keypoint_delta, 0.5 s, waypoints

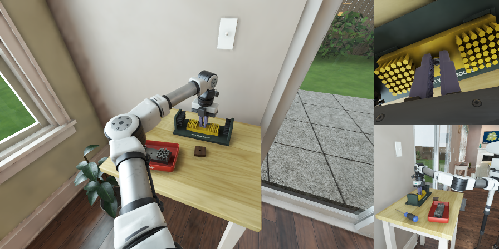R 79 457 576, 0 100 1, 90 0 -45, 10. Base. Head -14 38. Camera 502, 0 62 78, 100 0 0

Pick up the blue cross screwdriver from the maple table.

R499491500490500503512500493 B500500500 E501500
